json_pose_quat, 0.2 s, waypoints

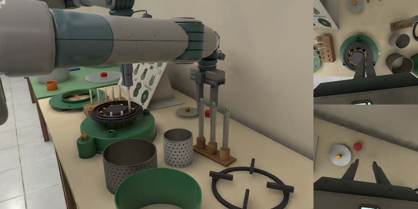R 776 -44 846, -1 0 -100, 0 -100 0, 54. L 501 42 1003, 0 0 -100, 0 -100 0, 7. Base. Camera 58 -743 1274, 54 76 -37, 81 -59 -5
{"right": {"position": [0.776, -0.044, 0.846], "rotation": [0.002, 1.000, 0.000, -0.003], "gripper": 0.054}, "left": {"position": [0.501, 0.042, 1.003], "rotation": [0.000, 1.000, -0.001, 0.001], "gripper": 0.007}, "base": [0.000, 0.000, 0.000]}

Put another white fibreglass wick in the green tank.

{"right": {"position": [0.776, -0.044, 0.845], "rotation": [0.002, 1.000, 0.000, -0.002]}, "left": {"position": [0.502, 0.042, 0.978], "rotation": [0.000, 1.000, -0.001, 0.002], "gripper": 0.000}}
